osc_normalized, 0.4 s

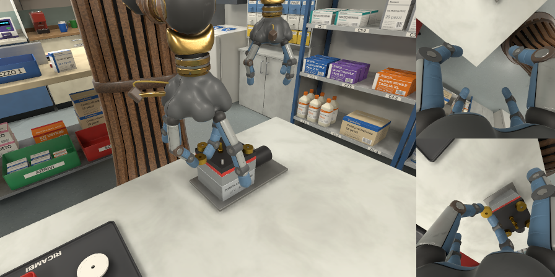R 611 156 166, 0 0 -100, -56 83 0, 20, tips 0 -19 179, 117 0 176, 0 21 179, -116 0 177. L 256 459 201, 0 0 -100, 40 -92 0, 137, tips 0 78 179, 78 0 179, 0 -78 179, -77 0 179. Camera 1040 97 472, -84 15 -52, 21 98 -5

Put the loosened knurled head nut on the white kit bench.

[0.102, -0.238, -0.474, 0.009, 0.001, -0.183, 0.95, 0.000, 0.000, 0.000, 0.000, 0.000, 0.000, 0.000, 0.000, 0.000, 0.000, 0.000, 0.000, -0.001, -0.001, 0.001, 0.000, 0.000, 0.000, -0.40, 0.000, 0.000, 0.000, 0.000, 0.000, 0.000, 0.000, 0.000, 0.000, 0.000, 0.000, 0.000]
